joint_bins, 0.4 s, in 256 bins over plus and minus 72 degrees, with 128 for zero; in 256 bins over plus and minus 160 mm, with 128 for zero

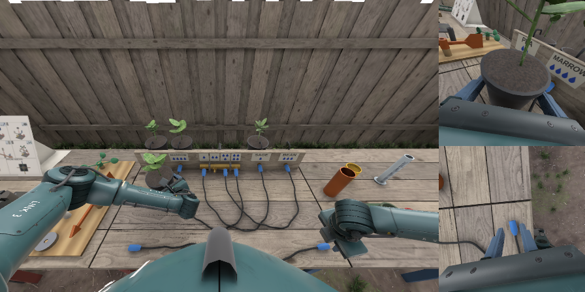R joints 81 77 -124 132 -133 75 -30, 265 -362 70, 4 -28 -96, -99 -14 0, 33. L joints 64 26 -116 96 9 -109 136, 478 239 74, 66 66 -36, 71 -71 -1, 101. Torso joints 474. Base. Head 0 41. Camera 114 0 610, 75 0 -66, 0 -100 0

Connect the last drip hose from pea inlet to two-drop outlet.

128 128 128 128 128 128 128 76 128 127 129 128 128 127 128 254 128 128 128 128 128 128
